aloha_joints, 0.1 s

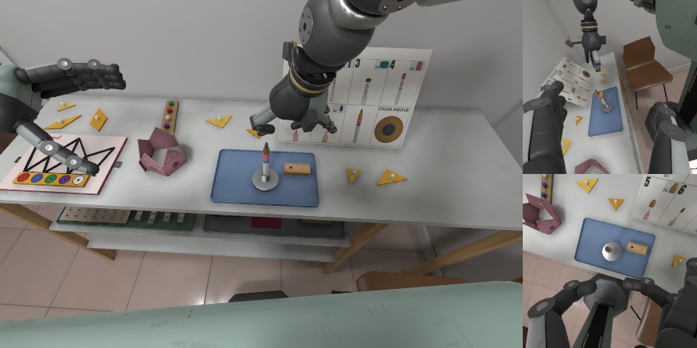R joints 131 32 -103 129 -69 14 -92, 455 -69 273, 31 14 -94, 22 -97 -7, 34, tips 0 -27 129, 23 102 129, 0 25 130, -23 102 129. L joints 27 81 -3 119 -59 58 127, 405 224 362, -4 -93 -36, -90 19 -40, 126, tips 0 76 145, 23 -74 147, 0 -74 147, -23 -74 147. Torso joints 669. Camera 125 -3 604, 56 -4 -83, -7 -100 0
[0.465, 1.420, -0.049, 2.077, -1.023, 1.016, 2.215, 1.00, 0.000, 0.076, 0.145, 0.023, -0.074, 0.147, 0.000, -0.074, 0.147, -0.023, -0.074, 0.147, 2.286, 0.556, -1.795, 2.250, -1.207, 0.238, -1.607, 0.27, 0.000, -0.027, 0.129, 0.023, 0.102, 0.129, 0.000, 0.025, 0.130, -0.023, 0.102, 0.129, 0.669]

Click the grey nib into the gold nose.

done
